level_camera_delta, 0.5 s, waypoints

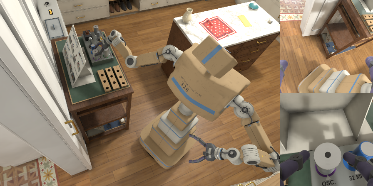R -268 1199 1127, -71 69 -13, -19 -1 98, 56, tips 0 -36 146, 0 36 146. L 386 1076 303, -66 67 33, -1 -44 90, 126, tips 0 75 146, 0 -74 147. Base. Camera 2224, 7 85 52, 100 -8 0

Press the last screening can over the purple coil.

R550420510500500500519t500490500i500509500 L500500500 B500500500
